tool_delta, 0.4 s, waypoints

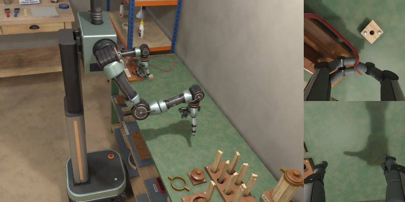R 320 1105 1184, 0 100 0, -28 0 96, 126, tips 0 -75 146, 12 74 147, -12 74 147. L 36 1211 1816, 0 100 0, 86 0 -51, 0, tips 0 10 130, 12 -5 131, -12 -4 131. Base. Camera 1246, 6 62 78, 100 -9 0

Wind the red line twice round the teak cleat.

R500500500500500500500t500500500i500500500m500500500 L422475504500500593500t500491495i500506496m500508496 B500500500
